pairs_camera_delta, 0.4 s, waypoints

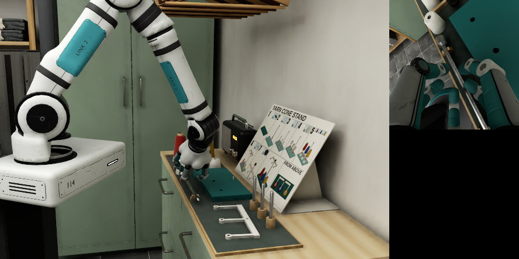R -13 134 1255, -15 58 80, 16 81 -56, 35, tips 0 -25 146, 24 -8 147, 15 20 147, -15 20 147, -24 -8 147. Base. Camera 463, 1 -98 -20

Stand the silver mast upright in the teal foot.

position x=-5 y=+0 z=+7 rotation rx=+0.1 ry=+0.0 rz=+0.1 grip=+1 thumb thumb_x=+0 thumb_y=+0 thumb_z=+0 index index_x=+0 index_y=+0 index_z=+0 middle middle_x=+0 middle_y=+0 middle_z=+0 ring ring_x=+0 ring_y=+0 ring_z=+0 little little_x=+1 little_y=+0 little_z=+0 | base forward=+0 left=+0 turn_left=+0.0
